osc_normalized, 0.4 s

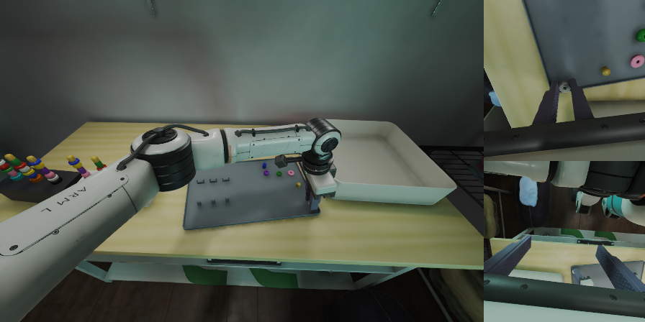R 201 -280 355, 0 0 -100, 0 100 0, 128. L 475 -174 31, 4 -20 -98, 98 18 0, 22. Base. Camera 152 9 501, 71 8 -70, 11 -99 0

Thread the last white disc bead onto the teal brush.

[0.000, 0.000, 0.000, 0.000, 0.000, 0.000, -1.00, -0.008, 0.365, 0.297, -0.003, -0.003, 0.106, 1.00, 0.000, 0.000, 0.000]
